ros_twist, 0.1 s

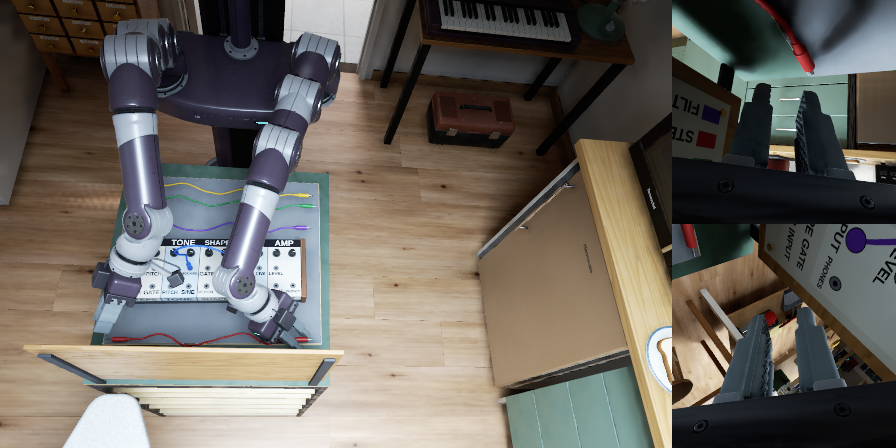R 692 -197 170, 62 -40 -67, 78 32 53, 22. L 694 174 62, 31 60 -74, -88 48 3, 22. Base. Camera 925 106 1111, -43 13 -89, 1 99 14

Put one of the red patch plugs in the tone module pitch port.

right_twist: {linear: {x: 0.000, y: 0.000, z: 0.000}, angular: {x: 0.00, y: 0.00, z: 0.00}}
right_gripper: {position: 0.022}
left_twist: {linear: {x: 0.000, y: 0.000, z: 0.000}, angular: {x: 0.00, y: 0.00, z: 0.00}}
left_gripper: {position: 0.022}
cmd_vel: {linear: {x: 0.000, y: 0.000}, angular: {z: 0.00}}
